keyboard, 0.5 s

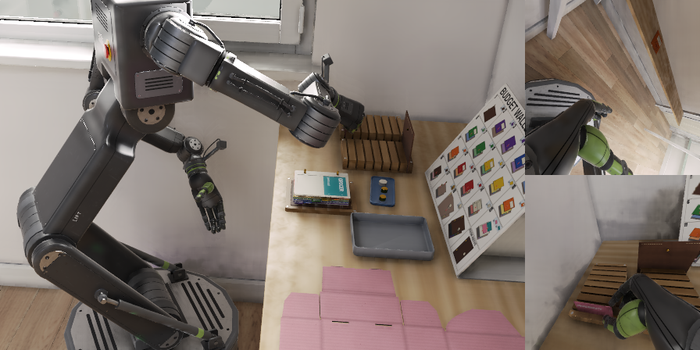R 265 779 1636, 3 74 67, 98 9 -15, 8, tips 15 30 124, 15 63 125, 6 44 74, -10 40 66, -22 39 59. L -112 1008 1491, 2 8 -100, -54 -84 -7, 96, tips 15 12 123, 21 -106 124, 4 -106 125, -13 -107 122, -28 -104 102. Base. Camera 1616, 2 51 86, 100 -3 0

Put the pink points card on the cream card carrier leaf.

R> x8 thumb 0 5 0 index 1 -5 0
